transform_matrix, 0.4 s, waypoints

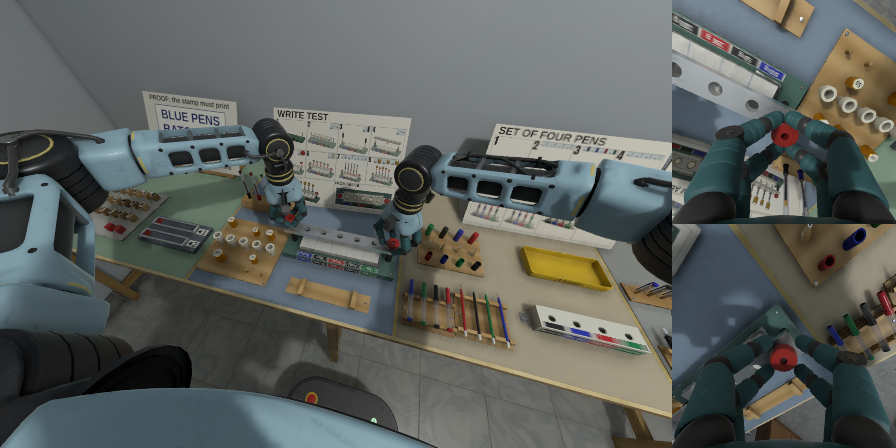R 480 -35 106, 0 0 -100, -61 -79 0, 22, tips 19 -19 131, 19 19 131, -19 19 131, -19 -19 131. L 480 242 118, 0 0 -100, -46 89 0, 0, tips 19 8 129, 19 -7 131, -19 -6 130, -19 8 131. Base. Head 15 50. Camera 129 21 567, 62 17 -77, 26 -97 0
right matrix: 0.790 -0.613 0.002 0.480 -0.613 -0.790 0.001 -0.035 0.001 -0.002 -1.000 0.106; gripper: 0.022; thumb: 0.019 -0.019 0.131; index: 0.019 0.019 0.131; middle: -0.019 0.019 0.131; ring: -0.019 -0.019 0.131
left matrix: -0.889 -0.458 0.002 0.480 -0.458 0.889 0.000 0.242 -0.002 -0.001 -1.000 0.118; gripper: 0.000; thumb: 0.019 0.008 0.129; index: 0.019 -0.007 0.131; middle: -0.019 -0.006 0.130; ring: -0.019 0.008 0.131
base: 0.000 0.000 0.000
head: 0.263 0.871

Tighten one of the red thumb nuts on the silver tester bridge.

right matrix: 0.790 -0.613 0.002 0.480 -0.613 -0.790 0.000 -0.035 0.001 -0.002 -1.000 0.106
left matrix: -0.881 -0.473 0.002 0.479 -0.473 0.881 -0.001 0.242 -0.001 -0.002 -1.000 0.107; thumb: 0.019 0.004 0.127; index: 0.019 0.005 0.125; middle: -0.019 0.003 0.125; ring: -0.019 -0.005 0.124
head: 0.263 0.870
